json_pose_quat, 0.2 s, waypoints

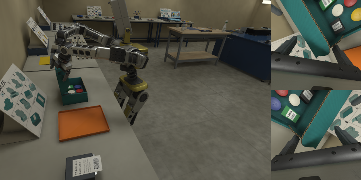R 529 -125 224, 37 35 -86, 62 60 51, 105. L 553 41 225, 26 -44 -86, -43 75 -51, 105. Base. Camera 708 1100 708, -51 -70 -50, -83 54 9
{"right": {"position": [0.529, -0.125, 0.224], "rotation": [0.105, 0.375, 0.889, 0.240], "gripper": 0.105}, "left": {"position": [0.553, 0.041, 0.225], "rotation": [0.069, -0.248, 0.932, -0.255], "gripper": 0.105}, "base": [0.000, 0.000, 0.000]}

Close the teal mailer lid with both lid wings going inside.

{"right": {"position": [0.532, -0.120, 0.218], "rotation": [0.079, 0.366, 0.909, 0.184]}, "left": {"position": [0.554, 0.035, 0.219], "rotation": [0.051, -0.235, 0.951, -0.197]}}
